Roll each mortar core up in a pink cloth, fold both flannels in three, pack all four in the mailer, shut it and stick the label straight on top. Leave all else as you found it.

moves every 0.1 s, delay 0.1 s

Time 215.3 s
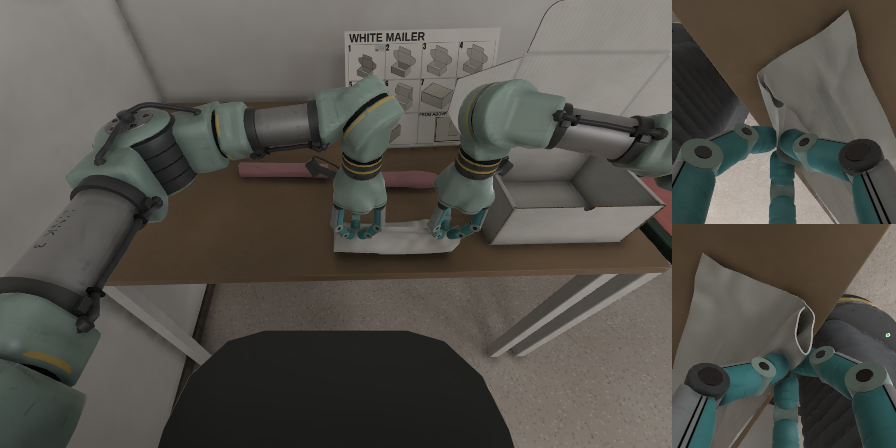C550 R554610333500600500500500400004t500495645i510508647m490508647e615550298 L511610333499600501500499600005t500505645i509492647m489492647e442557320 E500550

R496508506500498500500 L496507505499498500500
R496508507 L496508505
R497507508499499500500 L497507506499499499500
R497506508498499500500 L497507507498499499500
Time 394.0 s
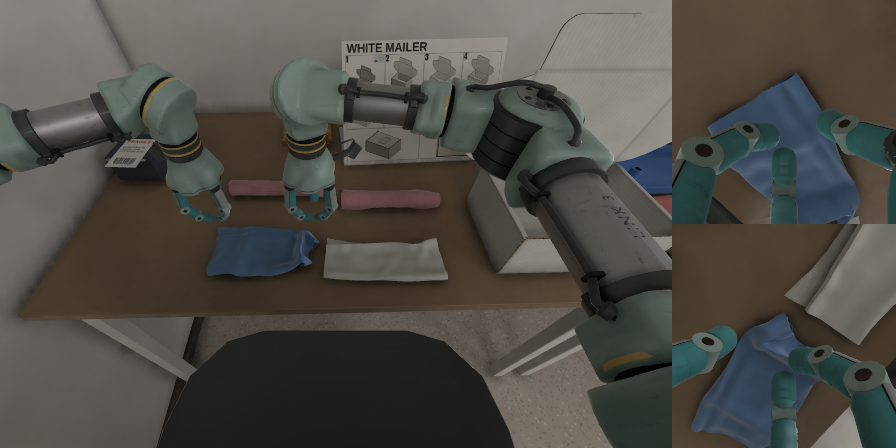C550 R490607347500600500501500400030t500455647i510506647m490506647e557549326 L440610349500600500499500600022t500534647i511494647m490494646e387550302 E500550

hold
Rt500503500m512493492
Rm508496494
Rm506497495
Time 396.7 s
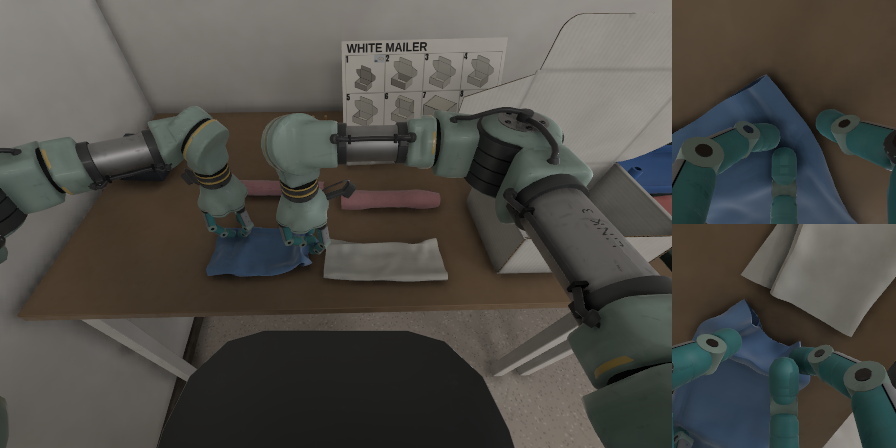C550 R487620336500600500493500400027t500459647i511506647m509495629e556556326 L446628352500600500499500600022t500534647i510494647m490494646e393560306 E500550

R501504498
R501503498 L501501499
hold
hold
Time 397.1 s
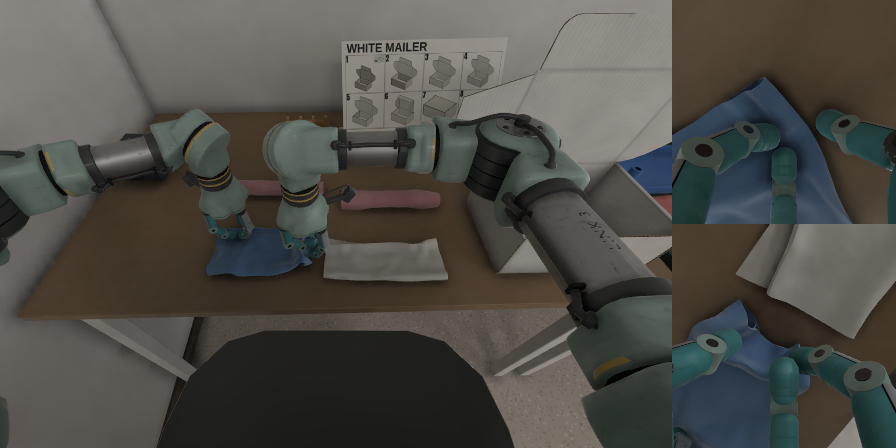C550 R487622336500600500493500400027t500459647i511506647m509495629e556558326 L446629352500600500499500600022t500534647i510494646m490494646e393561306 E500550

hold
Lt500490500
Lt500492502
Lt500491501
Lt500489500
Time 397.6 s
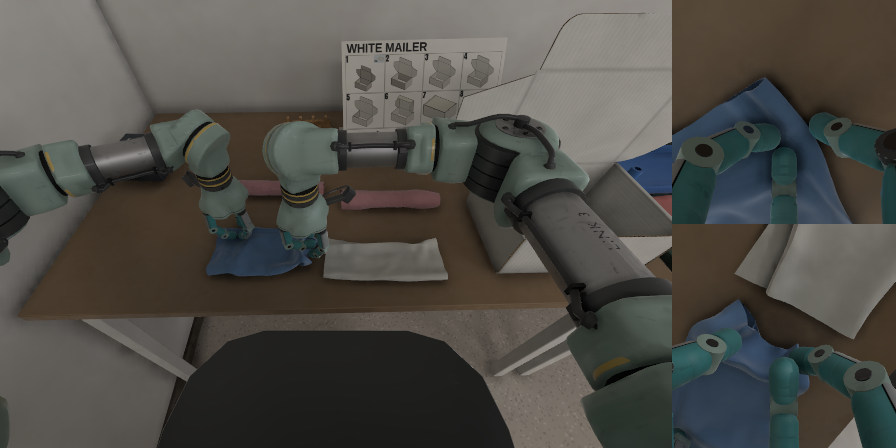C550 R486622336500600500493500400027t500459647i511506647m509495629e556558326 L446629352500600500499500600017t500527647i510494646m490494646e393561306 E500550

Lt500488499
Lt500489499
Lt500487496
Lt500485494
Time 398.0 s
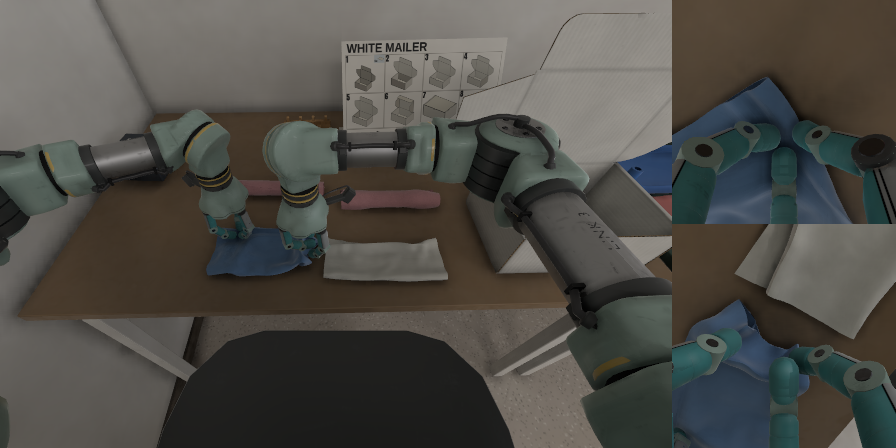C550 R486622336500600500493500400027t500459647i511506647m509495629e556558326 L446629352500600500499500600009t500514647i510494646m490494646e393561306 E500550

Lt500489495
hold
Lt500496498
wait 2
L501493498
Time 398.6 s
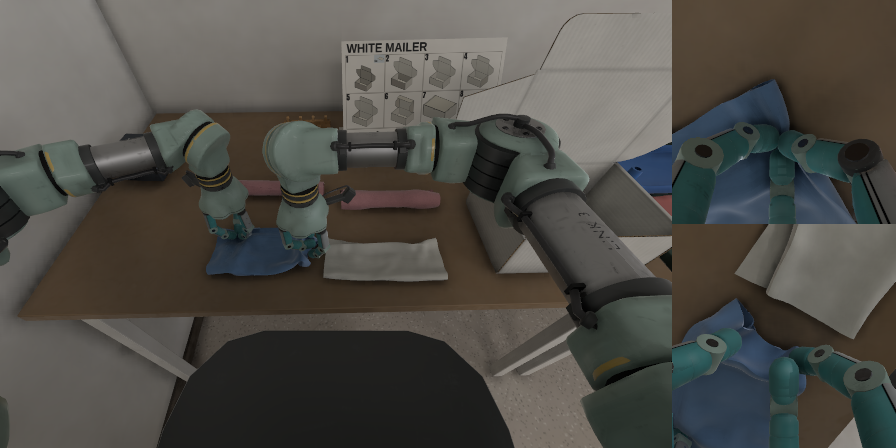C550 R486622336500600500493500400027t500459647i511506647m509495629e556558326 L446629352500600500499500600003t500504644i510493646m490493646e393561306 E500550

L501486495
L501481487
L501481476t500498499m500501500
L501486467
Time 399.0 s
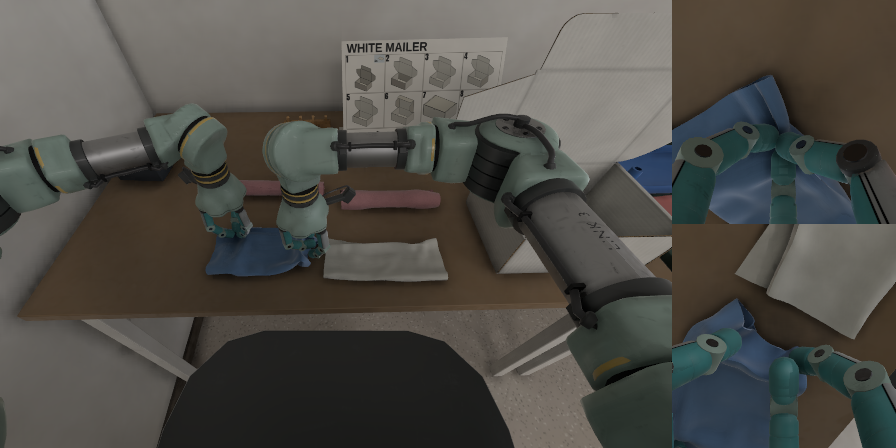C550 R486622336500600500493500400027t500459647i511506647m509495629e556558326 L446625349500600500499500600002t500502643i510493647m489494647e392559305 E500550

L502491463
L502497461
L502500461
L501502467
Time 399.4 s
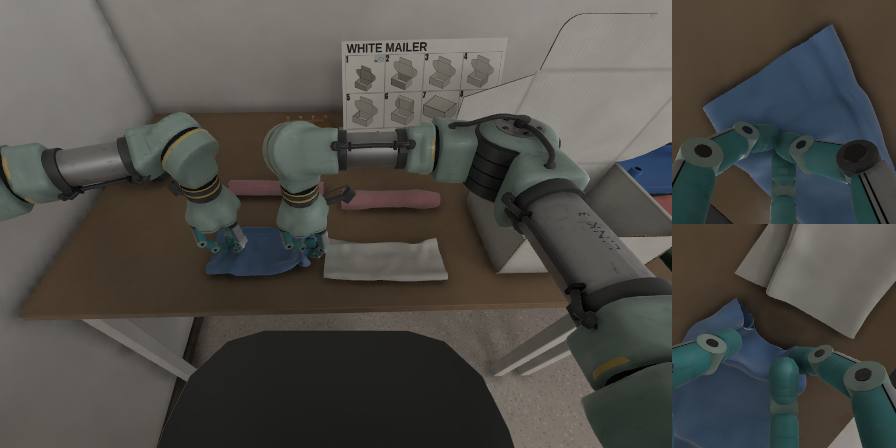C550 R487622336500600500493500400027t500459647i511506647m509495629e556558326 L446622337500600501499499600002t500502643i510493647m489493647e387558301 E500550

L501502475
L500501485
hold
L501499497
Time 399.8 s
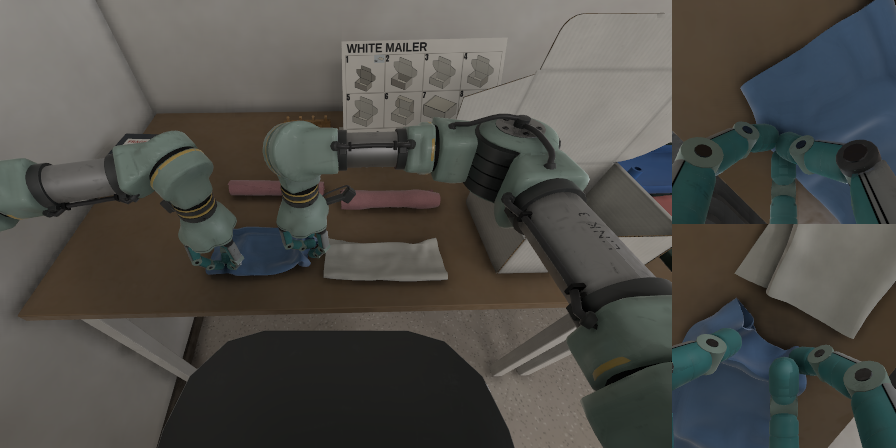C550 R487622336500600500493500400027t500459647i511506647m509495629e556558326 L446623329500600500499500600002t500502643i510493647m489493647e384559298 E500550

hold
hold
Lt500509500
Lt500508499
Lt500509500
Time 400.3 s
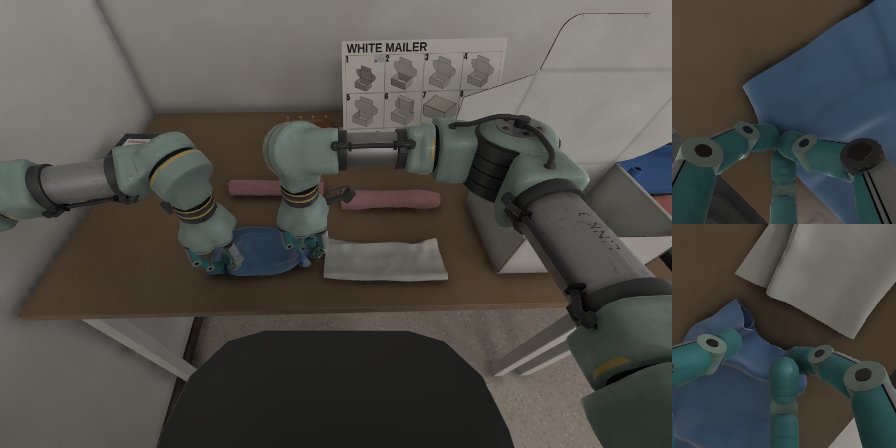C550 R487622336500600500493500400027t500459647i511506647m509495629e556558326 L446623329500600500499500600005t500506643i510493647m489494647e383559298 E500550

Lt500512502
Lt500514503
Lt500514503
Lt500515502
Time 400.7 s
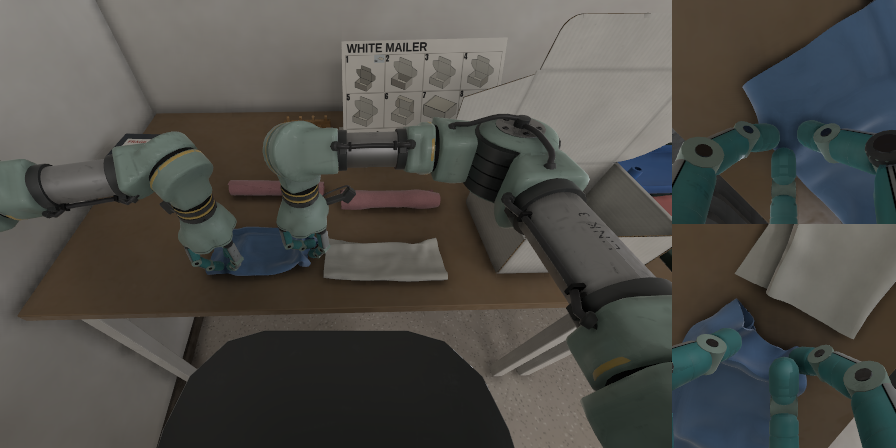C550 R487622336500600500493500400027t500459647i511506647m509495629e556558326 L446623329500600500499500600015t500521645i510494647m489494647e383559298 E500550

Lt500512501
hold
hold
hold
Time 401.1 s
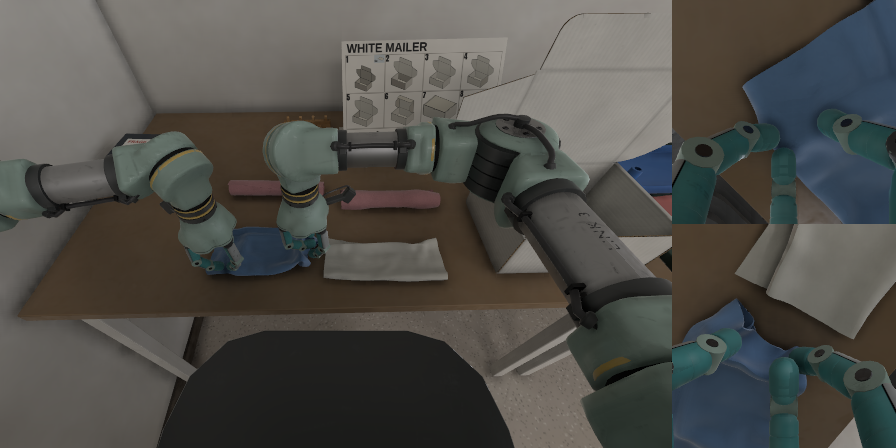C550 R487622336500600500493500400027t500459647i511506647m509495629e556558326 L446623329500600500499500600024t500535646i510494647m489494647e383559298 E500550

hold
L501501500
L501504500
L501507500
L501509500
L501509500
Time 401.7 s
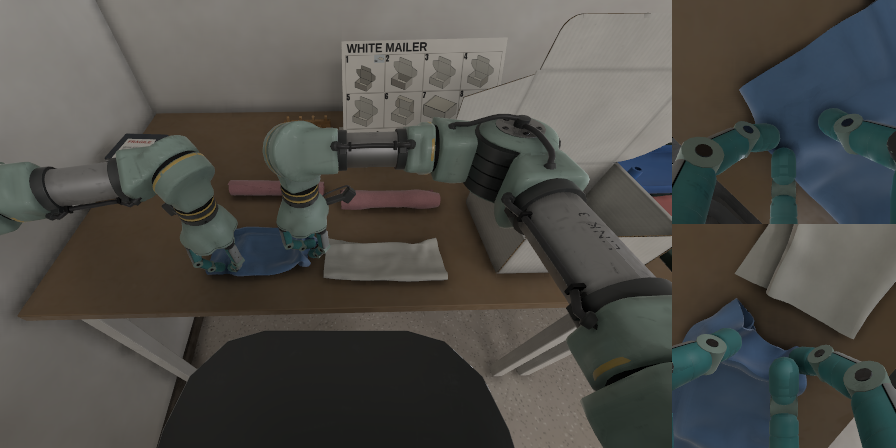C550 R487622336500600500493500400027t500459647i511506647m509495629e556558326 L446625329500600500499500600024t500535646i510494647m489494647e384560298 E500550

L501507500
L501505499
L501503499
L501502499
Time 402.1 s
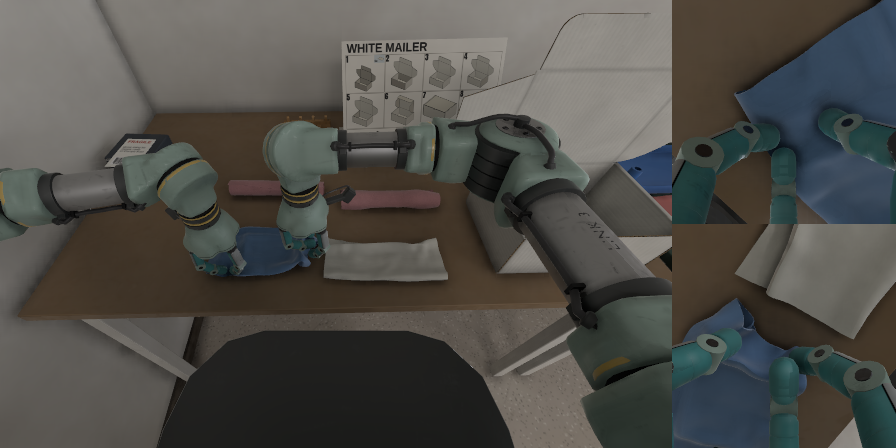C550 R487622336500600500493500400027t500459647i511506647m509495629e556558326 L446628329500600500499500600024t500535646i510494647m490494647e384562298 E500550

L501502499
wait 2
L500500499t500499500
Lt500494503
Lt500492502
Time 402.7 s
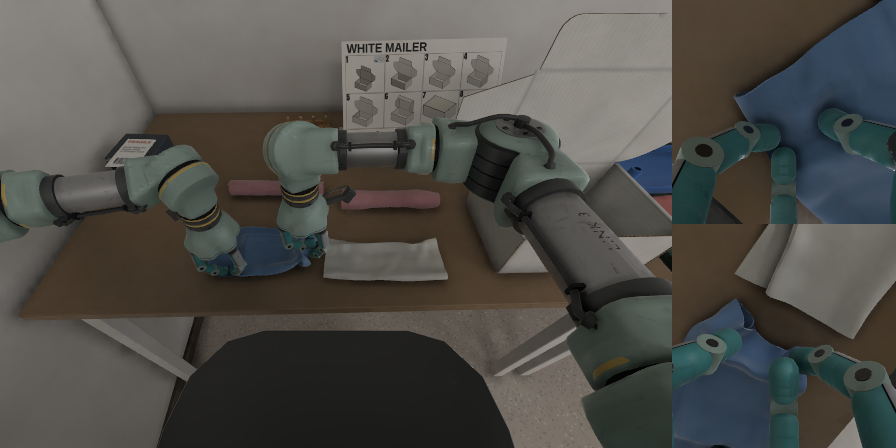C550 R487622336500600500493500400027t500459647i511506647m509495629e556558326 L446629329500600500499500600023t500535646i510494646m490494646e384563298 E500550

Lt500491501
Lt500488499
Lt500487499
Lt500487498
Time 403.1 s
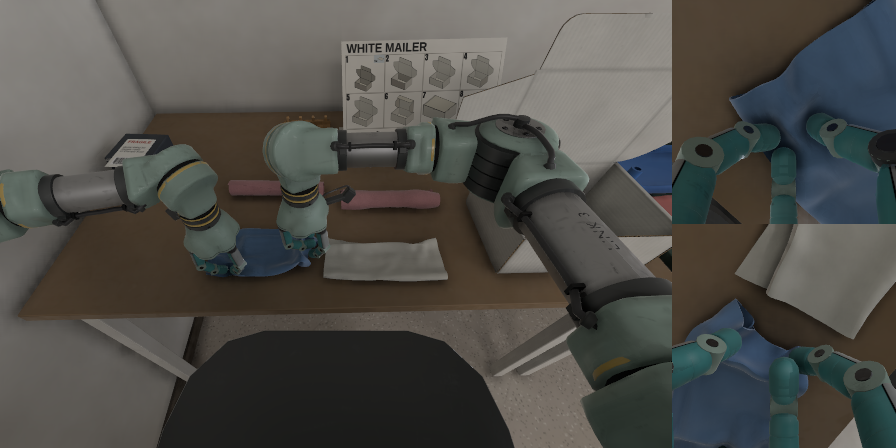C550 R486622336500600500493500400027t500459647i511506647m509495629e556559326 L446629330500600501499499600016t500525648i510494646m490494647e384562298 E500550

Lt500487497
Lt500486496
Lt500488496
hold
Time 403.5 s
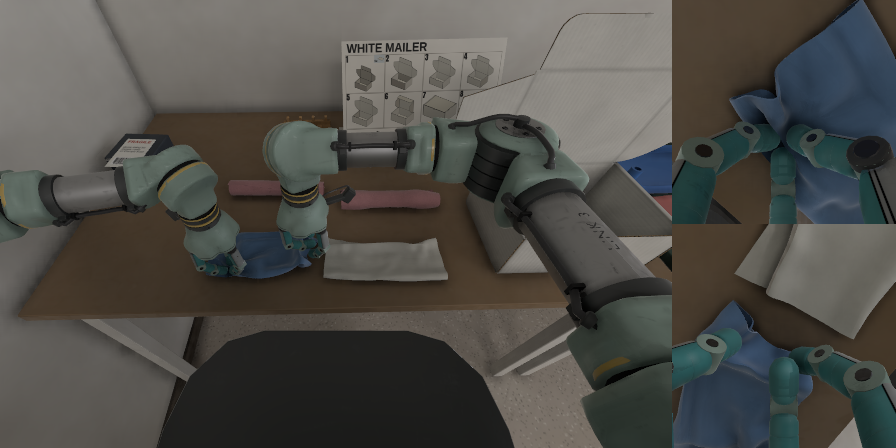C550 R486622336500600500493500400027t500459647i511506647m509495629e556558326 L446629329500600501499499600006t500510646i510493646m491493646e384562298 E500550

hold
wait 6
R498499500500504500500
R496501501500508500500
R492502502500513500500
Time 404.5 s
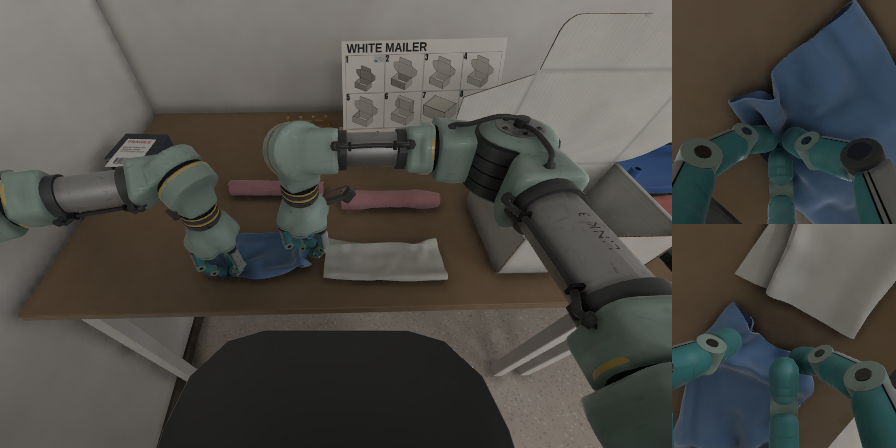C550 R486622336500600500492500400027t500459647i511506647m509495629e556558326 L446629329500600500499500600005t500507646i510492647m491492647e384562298 E500550

R490504502500517500500 L501499498
R490507501501517500500 L501498498
R492510501501514500500
R496511500500508500500 L500497499
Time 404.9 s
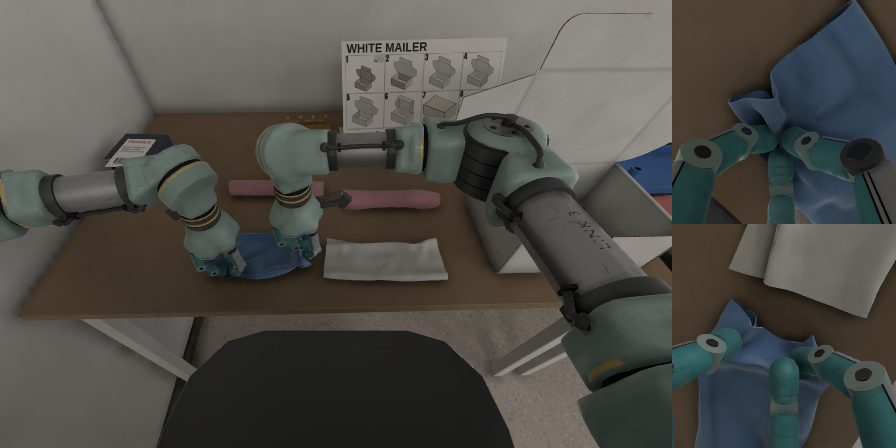C550 R483624337500600500474500403027t500459647i511506647m509495629e552558326 L446629329500600500499500600006t500507646i510492647m491492647e384562298 E500550

R499510500 L500497500
R500508499500501500500 L500497500
R501506499 L500497500
R501504499 L500497500
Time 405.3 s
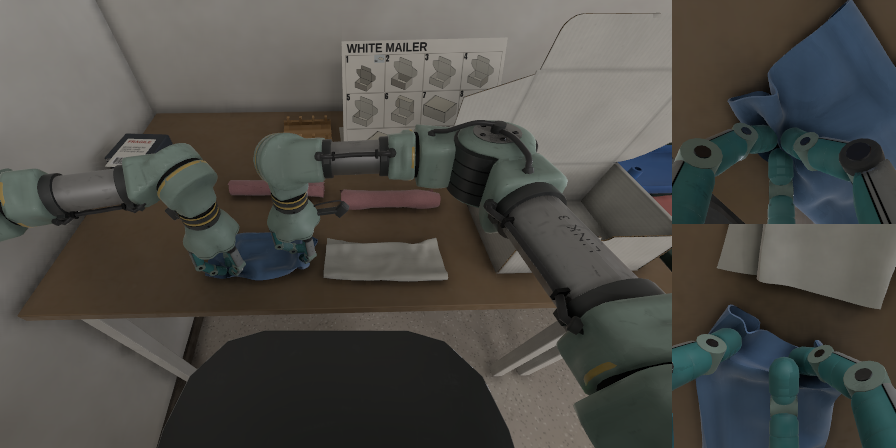C550 R482628337500600500467500406027t500459647i510506647m509495629e551560326 L446628329500600500499500600006t500506645i510492647m490492647e384562298 E500550

R501502499
R501501499
hold
hold
L499499500
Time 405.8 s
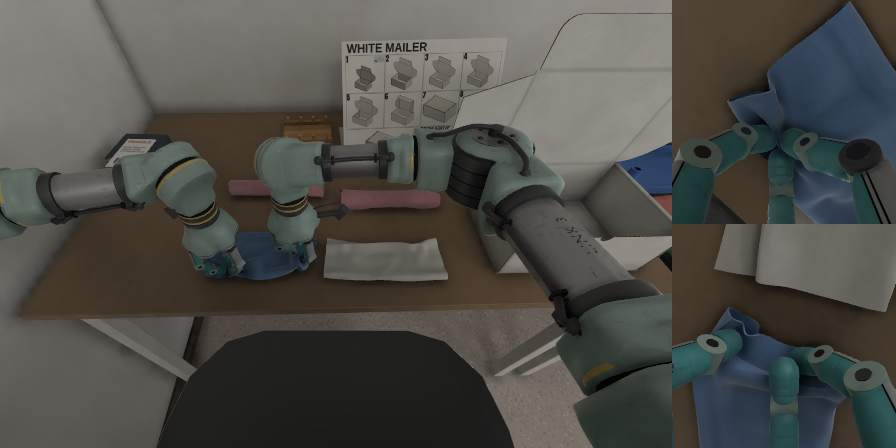C550 R482629337500600500467500406026t500459647i510506647m509495629e551561326 L446628330500600500499500600005t500506645i510492647m490492647e384562298 E500550

R502501499 L498499500
R503500499 L495499500
R504500499 L494499500
R504500499 L493498501
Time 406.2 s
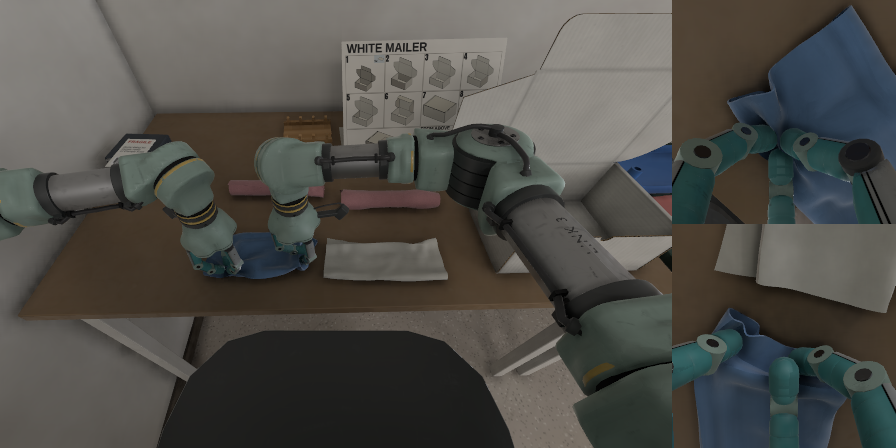C550 R482629337500600501467501406026t500459647i510506647m509495629e551561326 L445628330500600500499500600005t500506645i510492647m490492647e383562298 E500550

R504500500 L493498501
R504500500 L493498501
R505500500 L493499500
L494499500
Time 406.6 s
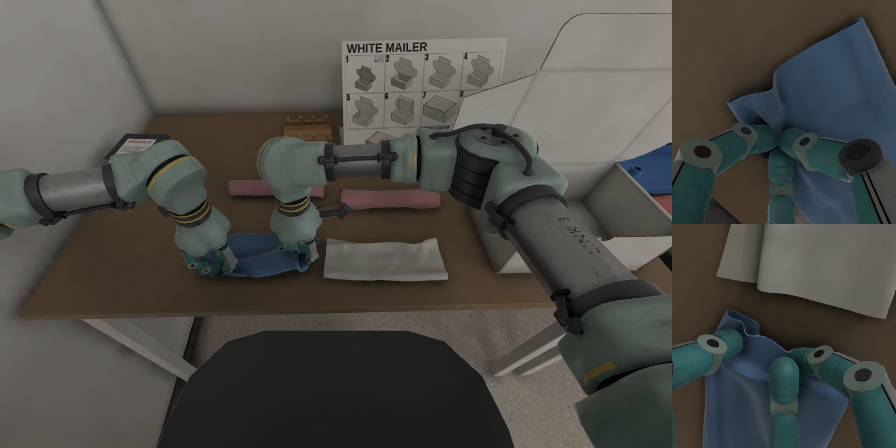C550 R483629338500600500467501406026t500460647i510506647m509495629e552561326 L442628331500600500499500600005t500506645i510492647m490491647e382561296 E500550

R504500499 L495499500
hold
hold
hold
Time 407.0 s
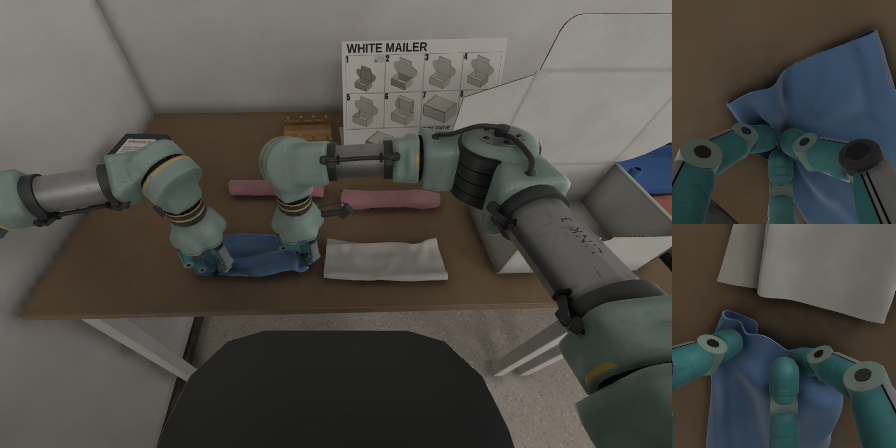C550 R484629338500600500467500406026t500460647i510506647m509495629e552561326 L440628331500600500499500600005t500506645i510492647m490491647e380561295 E500550

R502496499
R501490499500498500500
R499483497500494500500
R496479495500490500500
R492481492500486500500
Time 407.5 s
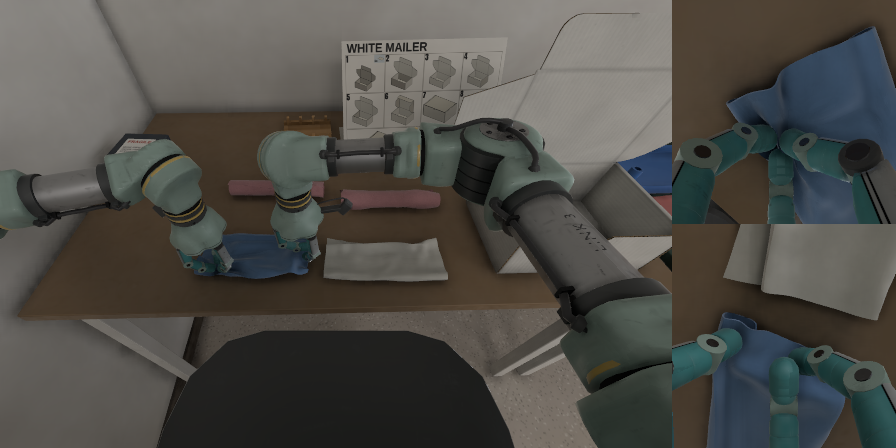C550 R483625337500600500471500404026t500459647i510506647m509495629e552559326 L440628331500600500499500600005t500505645i510492647m490491647e380561295 E500550

R489485489500485500500
R489491486500484500500
R490496485500484500500
R493498487500486500500
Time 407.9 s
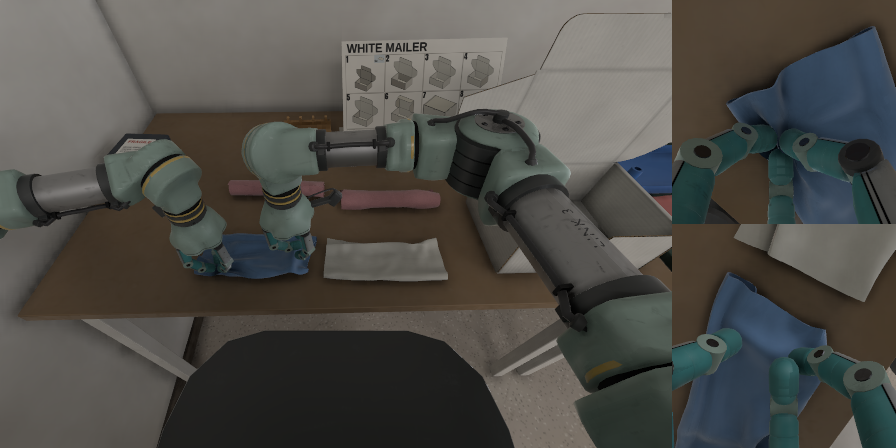C550 R480621334500600500489501401026t500459647i510506647m509495629e550557326 L440628331500600500499500600005t500505645i510492647m490491647e380561295 E500550

R495499490500489501500
R498499493
hold
hold
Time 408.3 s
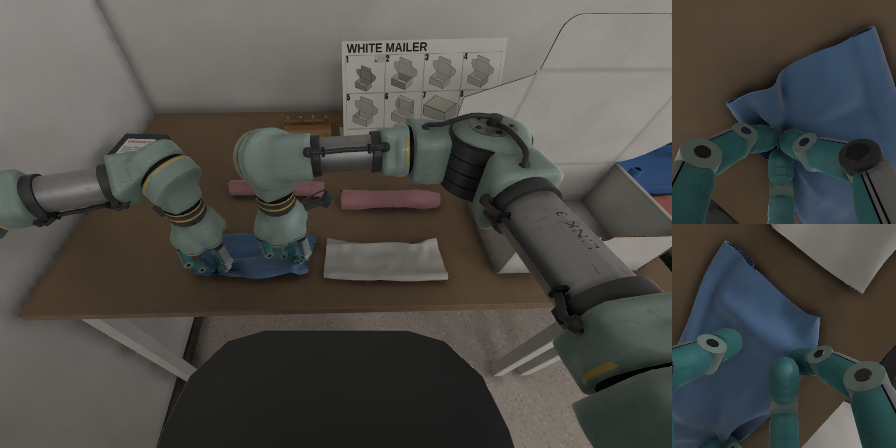C550 R478621331500600500501500400026t500459647i510506647m509495629e548558326 L440628331500600500499500600005t500505645i510492647m490491647e380561295 E500550

hold
Rt500503500m495503506
Rm490506509
Rm490506509
Rm490506508
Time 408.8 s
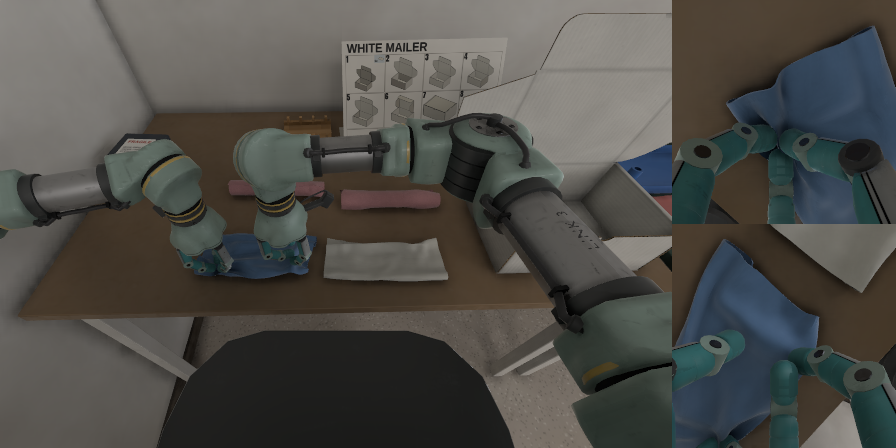C550 R478621330500600500501500400020t500461647i510506647m503498635e548558326 L440628331500600500499500600005t500505645i510492647m490491647e380561295 E500550

hold
Rm495504505
Rm496502504
Rm496502504
Rm496502504
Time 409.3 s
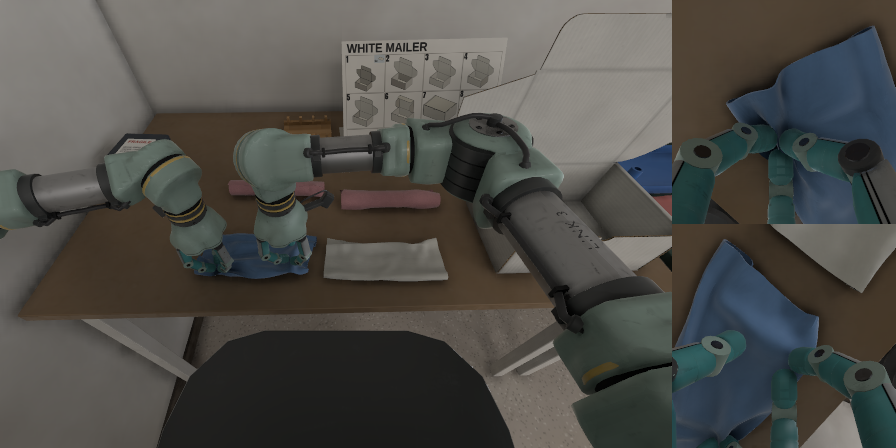C550 R478621330500600500501500400023t500462647i510506647m493504644e548558326 L440628331500600500499500600005t500505645i510492647m490491647e380561295 E500550

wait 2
R500501497
R499503495
R499507493
R499510493
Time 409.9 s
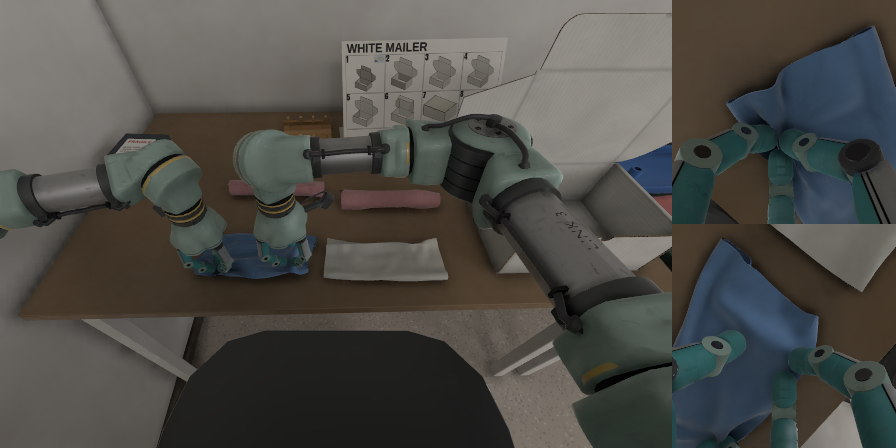C550 R477622330500600500501500400025t500462647i510506647m490506647e548558326 L440628331500600500499500600005t500505645i510492647m490491647e380561295 E500550

R499512495
R500511496
R501509498
R501507499500500500500
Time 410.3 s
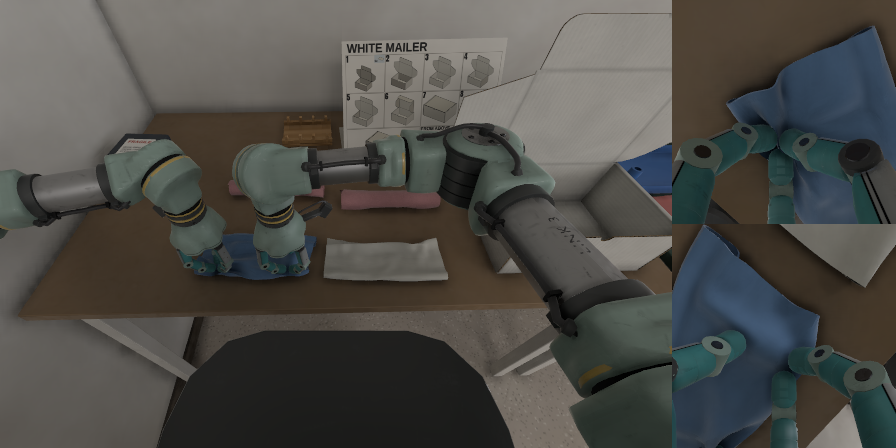C550 R477626328500600500501500400025t500462647i510506647m490506647e547561325 L440628331500600500499500600005t500505645i510492647m490491647e380561295 E500550

R501506499
R501504499
R501503499
R501502499
